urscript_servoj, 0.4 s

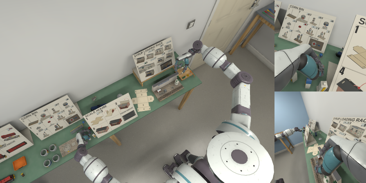R joints 72 66 -58 70 133 -84 -27, 647 -455 1127, -45 54 -72, 76 65 1, 26, tips 22 26 153, 22 90 154, 9 54 93. L joints 40 44 -12 64 81 -48 12, 817 509 916, 22 -67 -71, -94 -33 1, 2, tips 21 -42 153, 24 -75 155, 9 -55 81. Torso joints 551. Base. Camera 257 333 2392, 35 -26 -90, -65 -76 -4
servoj([1.2600, 1.1466, -1.0197, 1.2243, 2.3208, -1.4588, -0.4715]) # right
rq_move(199) # right
set_thumb([0.022, 0.026, 0.153]) # right
set_index([0.022, 0.090, 0.154]) # right
set_middle([0.009, 0.054, 0.093]) # right
servoj([0.6984, 0.7603, -0.2170, 1.1133, 1.4197, -0.8457, 0.2016]) # left
rq_move(251) # left
set_thumb([0.021, -0.042, 0.153]) # left
set_index([0.024, -0.075, 0.155]) # left
set_middle([0.009, -0.055, 0.081]) # left
set_torso([0.551])
set_base([0.000, 0.000, 0.0000])

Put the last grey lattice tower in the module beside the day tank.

servoj([1.2587, 1.1470, -1.0202, 1.2250, 2.3208, -1.4582, -0.4718]) # right
rq_move(198) # right
set_thumb([0.022, 0.025, 0.153]) # right
set_middle([0.009, 0.054, 0.092]) # right
servoj([0.7244, 0.8185, -0.2118, 1.2040, 1.4079, -0.9231, 0.2974]) # left
rq_move(255) # left
set_thumb([0.022, -0.046, 0.152]) # left
set_index([0.025, -0.071, 0.154]) # left
set_middle([0.009, -0.056, 0.081]) # left
